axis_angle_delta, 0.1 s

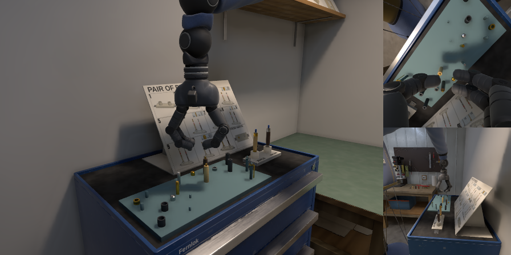R 677 -75 114, 0 -1 -100, 89 46 0, 21, tips 0 -24 158, 15 20 160, -15 20 160. Base. Camera 304 400 312, 62 -75 -23, -77 -63 -2

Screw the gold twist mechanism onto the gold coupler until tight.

position: 0.4 3.2 -1.0; rotation: 0.01 0.01 -1.00 4.0; gripper: 1.9; thumb: 0.0 0.1 -0.1; index: 0.0 -0.3 -0.1; middle: 0.0 -0.3 -0.1
base: 0.0 0.0 0.0
